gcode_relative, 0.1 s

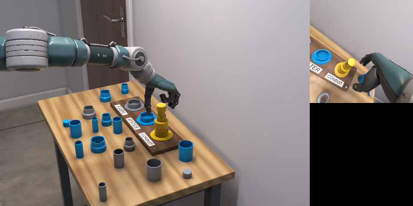R 588 -467 159, 0 0 -100, 99 -17 -1, 68, tips 15 5 124, 23 89 126, 6 89 125, -10 40 66, -21 39 60. Base. Camera -140 -1386 796, 54 70 -47, 79 -61 -1

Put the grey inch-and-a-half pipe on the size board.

G91 G1 X-15.9 Y-15.6 Z-9.9 A0.0 B0.0 C0.0 S69.3
